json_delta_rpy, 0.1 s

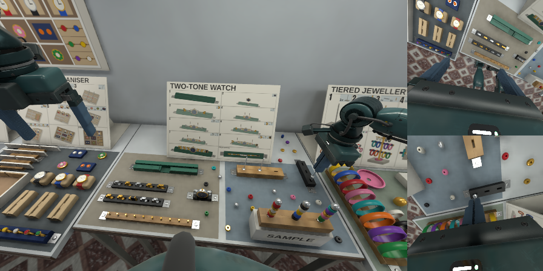R 393 -415 88, 0 0 -100, 98 -22 0, 2. L 403 259 289, 1 0 -100, 0 -100 0, 110. Base. Camera 114 -10 493, 76 -9 -64, -11 -99 0

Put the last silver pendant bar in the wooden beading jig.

{"right": {"position": {"x": 3.0, "y": 7.5, "z": 5.8}, "rotation": {"roll": 0.0, "pitch": -0.1, "yaw": -5.0}, "grip": 0.00}}
